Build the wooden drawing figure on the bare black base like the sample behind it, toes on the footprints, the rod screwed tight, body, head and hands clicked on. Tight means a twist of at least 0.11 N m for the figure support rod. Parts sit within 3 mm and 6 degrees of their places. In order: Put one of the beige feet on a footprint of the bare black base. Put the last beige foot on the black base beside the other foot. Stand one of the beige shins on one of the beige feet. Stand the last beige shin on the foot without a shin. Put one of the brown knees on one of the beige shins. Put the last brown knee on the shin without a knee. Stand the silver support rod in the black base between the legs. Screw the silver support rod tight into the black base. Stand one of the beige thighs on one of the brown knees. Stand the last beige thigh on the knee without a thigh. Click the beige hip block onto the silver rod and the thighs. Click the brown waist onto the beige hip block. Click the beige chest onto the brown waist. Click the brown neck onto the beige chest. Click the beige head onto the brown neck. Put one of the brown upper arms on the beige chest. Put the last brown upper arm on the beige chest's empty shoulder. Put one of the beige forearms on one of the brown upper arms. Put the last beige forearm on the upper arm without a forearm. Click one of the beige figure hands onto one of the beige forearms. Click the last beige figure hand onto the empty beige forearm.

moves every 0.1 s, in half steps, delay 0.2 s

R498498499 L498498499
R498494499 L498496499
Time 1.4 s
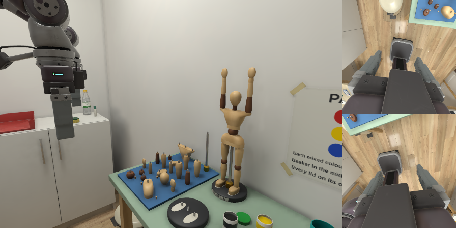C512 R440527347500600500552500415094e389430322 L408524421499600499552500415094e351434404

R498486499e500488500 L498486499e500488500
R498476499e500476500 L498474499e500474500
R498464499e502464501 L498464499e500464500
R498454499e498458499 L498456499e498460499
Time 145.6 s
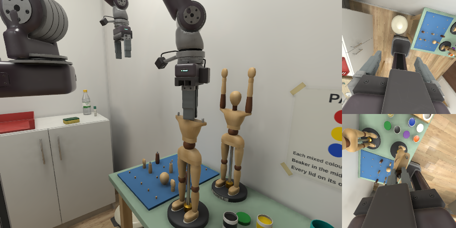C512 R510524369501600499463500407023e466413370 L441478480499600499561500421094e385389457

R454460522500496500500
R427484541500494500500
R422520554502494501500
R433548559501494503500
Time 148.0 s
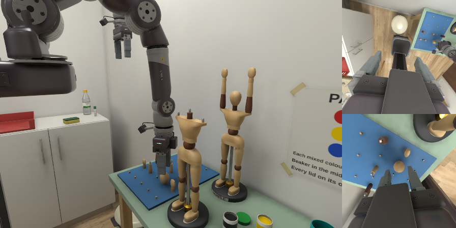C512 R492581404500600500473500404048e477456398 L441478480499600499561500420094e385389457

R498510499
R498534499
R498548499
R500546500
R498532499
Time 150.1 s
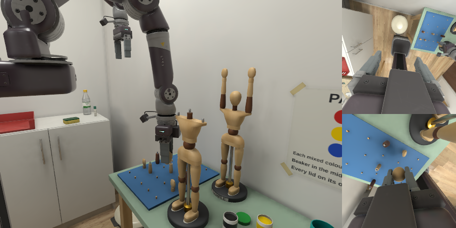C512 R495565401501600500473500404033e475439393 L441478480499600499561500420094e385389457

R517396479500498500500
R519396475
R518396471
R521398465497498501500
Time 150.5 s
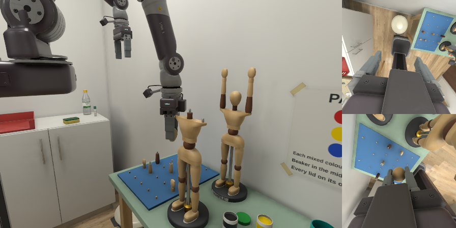C512 R500540397501600501474501403033e468421386 L441478480499600499561500420094e385389457

R522402457
R525414443499496502500
R526428426499496502500
R524442415499496502500
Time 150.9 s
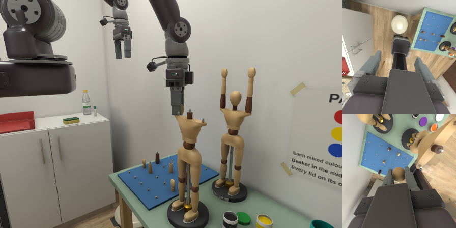C512 R504522389501600501476501403033e461409379 L441478480499600499561500420094e385389457

R518452410497496501500
R510474428
R501504460498498499500
R499518487
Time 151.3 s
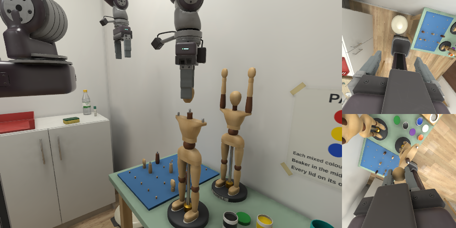C512 R509510372500600501479501402033e459405371 L441478480499600499561500420094e385389457

R499514497
hold
hold
hold
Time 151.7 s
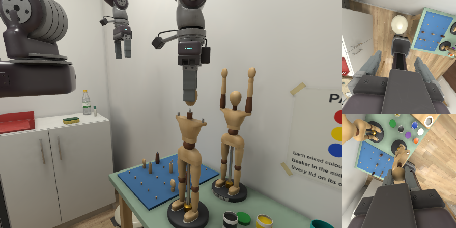C512 R510513369500600500479500402033e461407370 L441478480499600499561500420094e385389457

hold
hold
hold
R496502498501500498500e494506498
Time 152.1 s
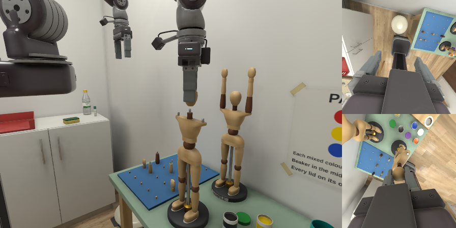C512 R510513369500600500479500402033e461407370 L441478480499600499561500420094e385389457

R493506497502500496500
R493510497
R496512498
hold
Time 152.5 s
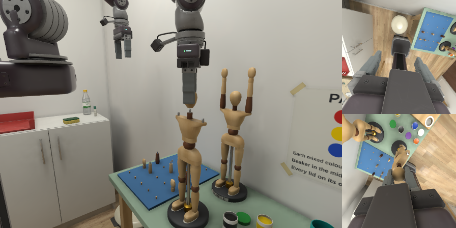C512 R509515369502600501479501402033e460408369 L441478480499600499561500420094e385389457

R497502501
hold
hold
R496504500
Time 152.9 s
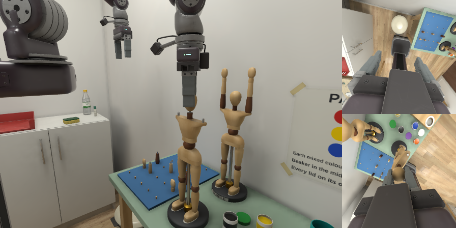C512 R509516369502600501479501402033e461409370 L441478480499600499561500420094e385389457

R496510500
R498514499
R498514499
hold
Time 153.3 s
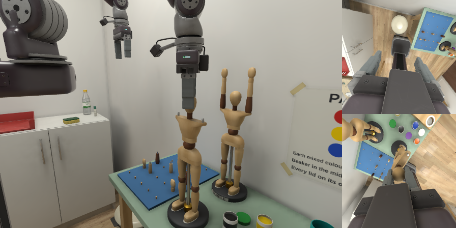C512 R509518369502600501479501402033e461409369 L441478480499600499561500420094e385389457

R497512501502500501500
R498504499
R498496499
R497494501
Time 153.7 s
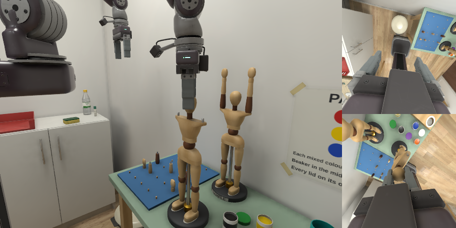C512 R509518369502600501479502402033e462409369 L441478480499600499561500420094e385389457

R497494501
hold
hold
R497496501500500500511
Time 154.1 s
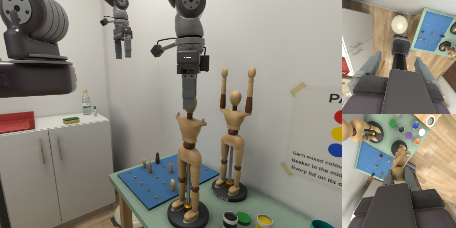C512 R509518368501600501479502402033e461409369 L441478480499600499561500420094e385389457

R497494501
R497474503
R493450506
R479438524
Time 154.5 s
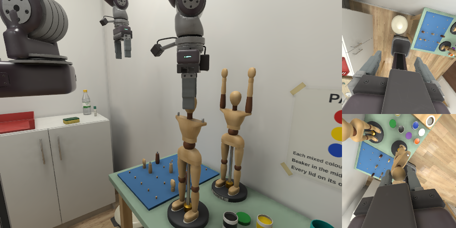C512 R509516369501600501479502402044e460408370 L441478480499600499561500420094e385389457

R466444546500498500487
R461482568
R468524578
R481562572499500502500
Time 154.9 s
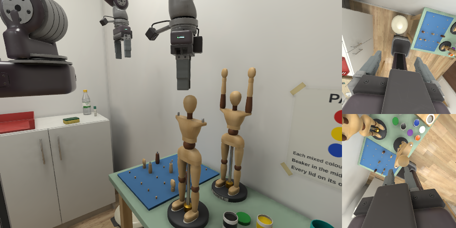C512 R504506377502600501480501402031e452402373 L441478480499600499561500420094e385389457

R495582560
R504594549
R508598538502498501500
R509600532
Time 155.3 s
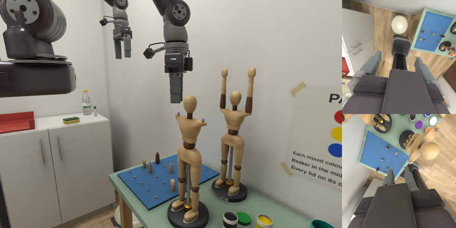C512 R502522391501600500480500402031e460410381 L441478480499600499561500420094e385389457

R512600529
R517600527
R519600527
R522602526
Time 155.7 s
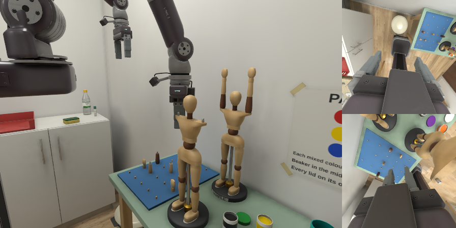C512 R506543397500600500481500402031e472426387 L441478480499600499561500420094e385389457

R522600524501500498500
R522598524
R519594523
R512578513
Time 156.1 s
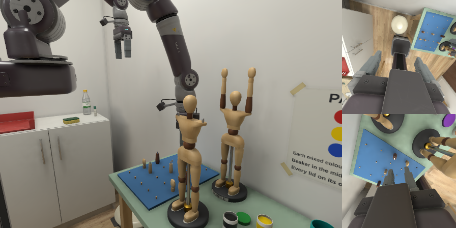C512 R511565403499600500481500402031e481446392 L441478480499600499561500420094e385389457

R504554506
R499528502
R496510498
R496502498
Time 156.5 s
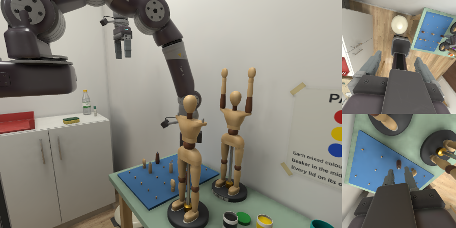C512 R513577405500600500481500402031e483458394 L441478480499600499561500420094e385389457

hold
hold
hold
R497518501
R497540501
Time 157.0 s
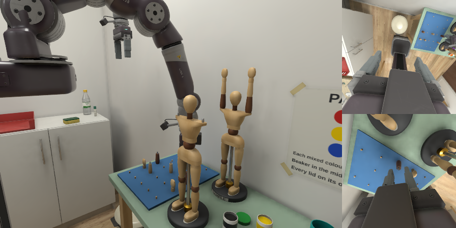C512 R513578404500600500481500402031e483458394 L441478480499600499561500420094e385389457

R499556502500498500500
R500560500
R498550499
R496536498
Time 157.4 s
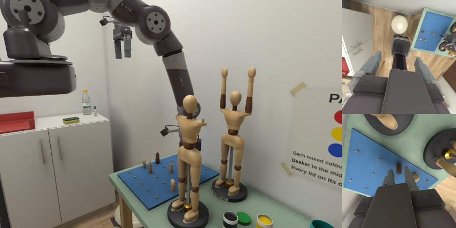C512 R513587405500600500482500402031e484469394 L441478480499600499561500420094e385389457

R498516499
R498504499
hold
R497498501500500500469
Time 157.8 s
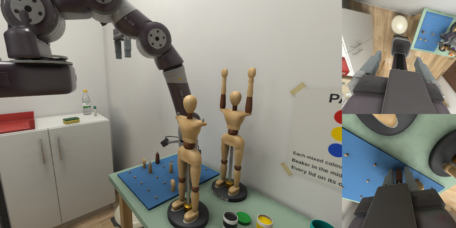C512 R513594405500600500482500402031e484474394 L441478480499600499561500420094e385389457

hold
hold
hold
R498494499
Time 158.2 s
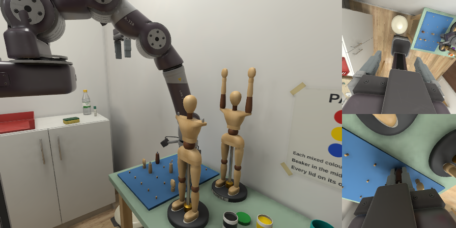C512 R513594405500600500482500402018e484474394 L441478480499600499561500420094e385389457

R498472499
R501446498
R508424486
R516410472e496426477 Le502498501
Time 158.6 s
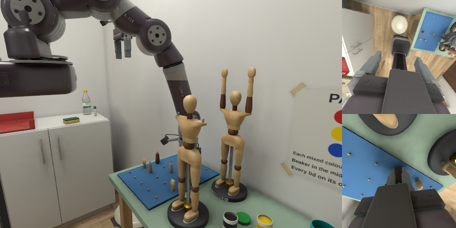C512 R513588405500600501482501402018e484468394 L441478480499600499561500420094e385389457

R521402465
R522400463
R522402463
R523402464
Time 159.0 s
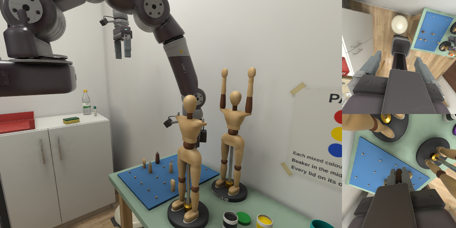C512 R517569398501600501482501402018e483451388 L441478480499600499561500420094e385388457

R521402465
R519400465
R515400463497502501500
R511400461
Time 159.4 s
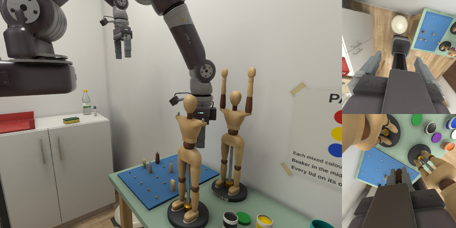C512 R522546390501600501482501402018e480435383 L441478480499600499561500420094e385388457

R506402459499506502500
R503404456499510502500
R498408447500514500500
R488412439500518500500
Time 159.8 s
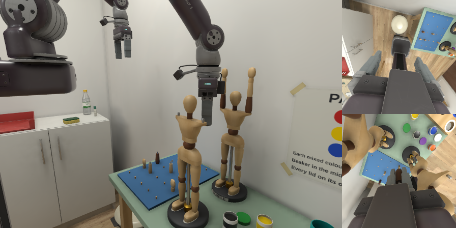C512 R524528382500600500478500402018e475422377 L441478480499600499561500420094e385388457

R481424430499522502500
R475444423499526502500
R472484421499526502500
R468522431499522502500
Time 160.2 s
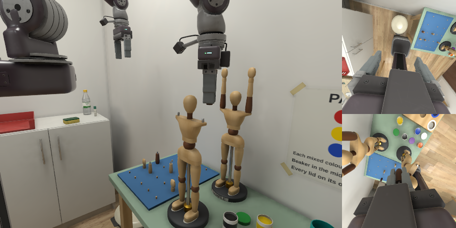C512 R521513368501600501463501407018e467412369 L441478480499600499561500420094e385388457

R474536459
R483532489498504499500
R491518501
R494506504
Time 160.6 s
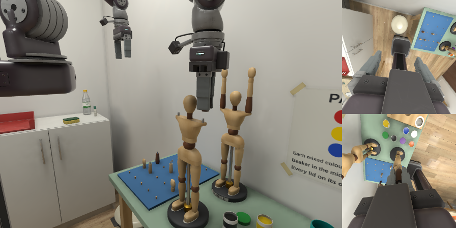C512 R517518359500600501454501411018e467413365 L441478480499600499561500421094e385388457

hold
hold
R496498498
hold
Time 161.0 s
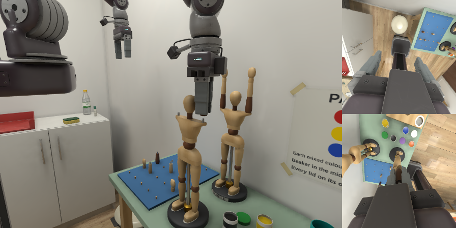C512 R516519359500600500454500411018e467414365 L441478480499600499561500420094e385388457

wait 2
R496500500
R496504500
R496510500
R497512501
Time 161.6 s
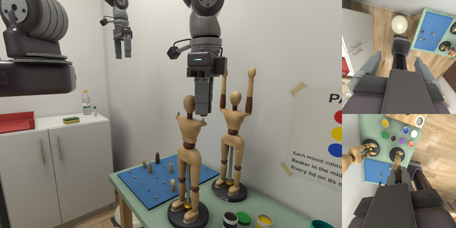C512 R516520359500600500454500411018e467414365 L441478480499600499561500420094e385388457

R497508501500500500500
hold
hold
hold
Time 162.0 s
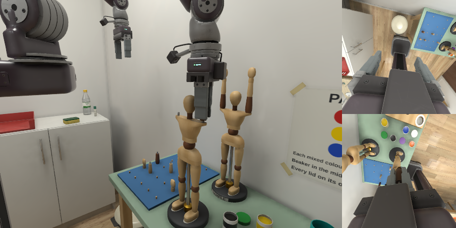C512 R516522359500600500454500411018e468415365 L441478480499600499561500420094e385388457

R496504500
R496510500500500500510
R498508499500500500509
hold
hold
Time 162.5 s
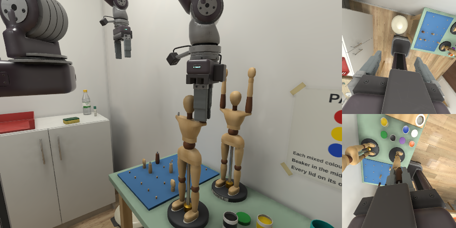C512 R516524359500600500454500411028e469416365 L441478480499600499561500420094e385388457

R496492500
R496470500
R497442503500500500504
R494416508
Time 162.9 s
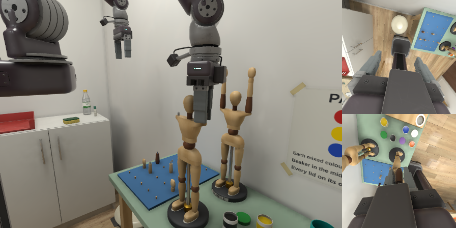C512 R516523359500600500454500411027e468415365 L441478480499600499561500420094e385388457

R490406520
R477426551500502500500
R466458583
R462490599
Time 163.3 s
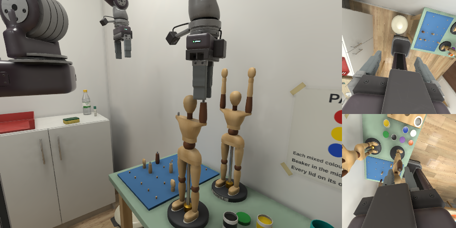C512 R515506362501600500454500411031e459405368 L441478480499600499561500420094e385388457

R461518601501502503500
R461544594502504501500
R464560587
R465568579502502501500
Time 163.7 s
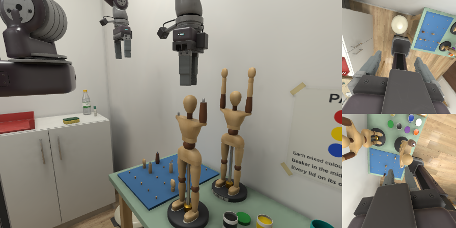C512 R507506382500600500452500412031e456404377 L441478480499600499561500420094e385388457

R467574575
R467578575
R467578575503502499500
R469578576
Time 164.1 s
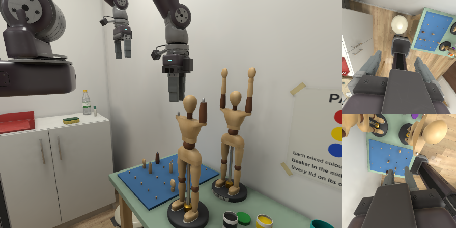C512 R500524401499600499451499413031e460411386 L441478480499600499561500420094e385388457

R467578575e514560555
R468578573500502500500
R470578574
R470578574503502499500
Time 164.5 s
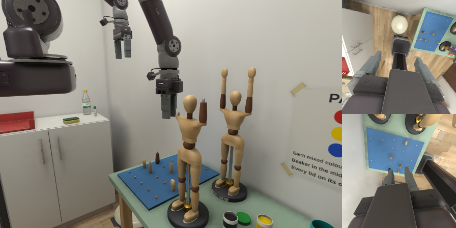C512 R494538414500600499450499413031e463423398 L441478480499600499561500420094e385389457

R468578573
R467578575503502499500
R470578574
R471582570503502499500
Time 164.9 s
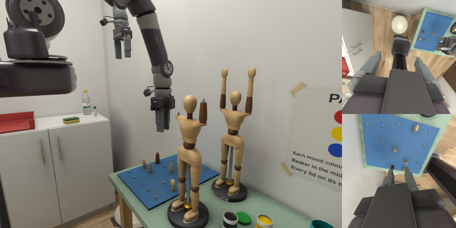C512 R487557432500600499449499414031e464438412 L441478480499600499561500420094e385389457

R473582560
R483570536
R492554514
R496532500
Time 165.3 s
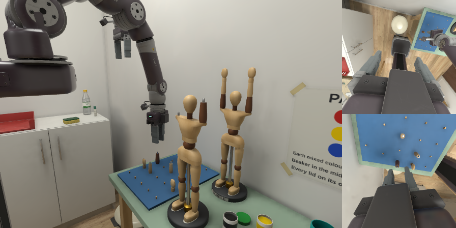C512 R483573444500600499448499415031e462454421 L441478480499600499561500420094e385389457

R498512499
hold
hold
hold
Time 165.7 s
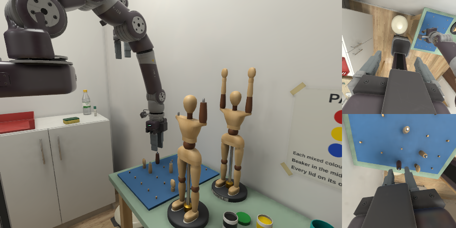C512 R482578444500600500448500415031e463458422 L441478480499600499561500420094e385389457

hold
hold
R500500496
hold
hold
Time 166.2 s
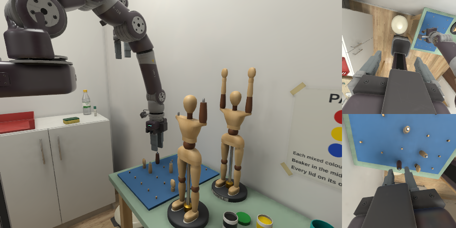C512 R482578444500600500448500415031e463458422 L441478480499600499561500420094e385389457

hold
R498518499
R498540499
R499556497
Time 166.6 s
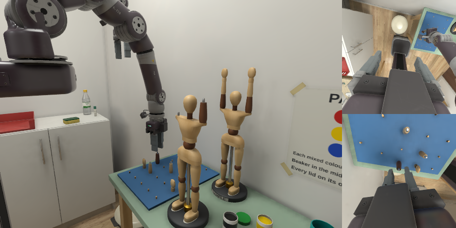C512 R483579444500600500448500415031e463459422 L441478480499600499561500420094e385389457

R499560497
R498550499
R498536499
R500516500
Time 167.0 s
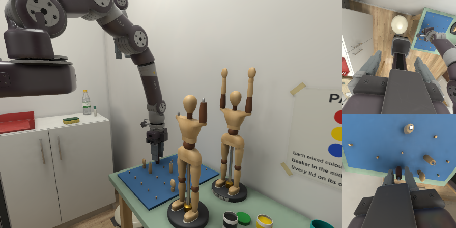C512 R482592444500600500448500415031e464471423 L441478480499600499561500420094e385389457

hold
R498498499
R498500499500500500469
hold
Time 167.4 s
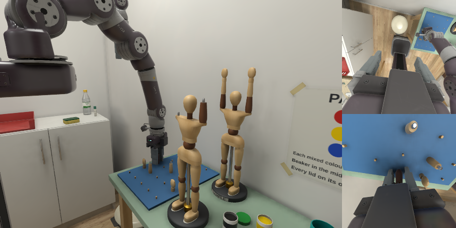C512 R483594444500600500448500415031e464473423 L441478480499600499561500420094e385389457

hold
R499498497
R499494497
R498472499
R500448496
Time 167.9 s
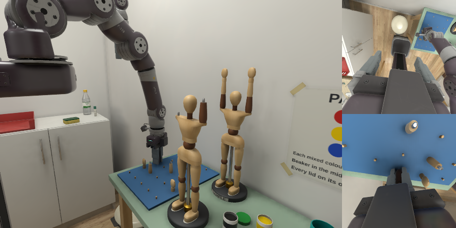C512 R483594444500600500448500415018e464473423 L441478480499600499561500420094e385389457

R508430471
R515422443500498500500
R517418431499496502500
R517418431
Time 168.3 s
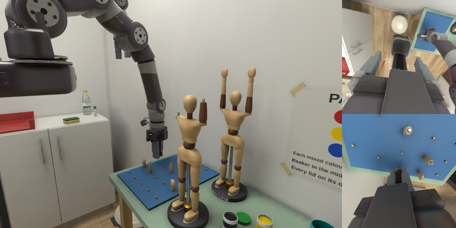C512 R484583440501600501448501415018e465459419 L441478480499600499561500420094e385389457

R517420431497498501500
R519420432498498499500
R517420431497496501500
R517418431497496501500
